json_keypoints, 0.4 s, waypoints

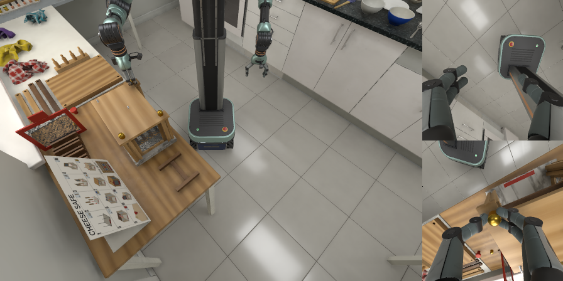R 382 -364 1041, 0 1 -100, 95 30 1, 13, tips 0 -15 145, 12 14 146, -12 17 146. L 114 290 829, 0 0 -100, 1 -100 0, 90, tips 0 54 145, 12 -53 147, -12 -53 147. Base. Camera 1136 29 1734, -51 -2 -86, 0 100 -2
{"right": {"points": [381.4, -364.5, 1160.6, 365.9, -368.8, 1040.5, 397.7, -358.8, 1040.7], "thumb": [0.0, -14.9, 144.9], "index": [11.5, 14.5, 146.0], "middle": [-11.5, 16.6, 145.9]}, "left": {"points": [114.5, 289.9, 949.0, 114.7, 234.7, 829.2, 114.1, 344.4, 828.8], "thumb": [0.0, 54.1, 145.3], "index": [11.5, -52.6, 146.7], "middle": [-11.5, -52.9, 146.8]}, "base": [0.0, 0.0, 0.000]}

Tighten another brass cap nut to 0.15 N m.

{"right": {"points": [382.2, -363.6, 1160.9, 374.3, -357.9, 1040.9, 390.9, -369.1, 1040.9], "thumb": [0.0, -4.0, 140.9], "index": [11.5, 6.5, 143.0], "middle": [-11.5, 7.6, 142.9]}, "left": {"points": [114.8, 289.3, 949.2, 114.8, 234.0, 829.3, 114.2, 344.1, 829.0], "thumb": [0.0, 54.1, 146.1], "index": [11.5, -52.2, 146.5], "middle": [-11.5, -53.2, 146.8]}}
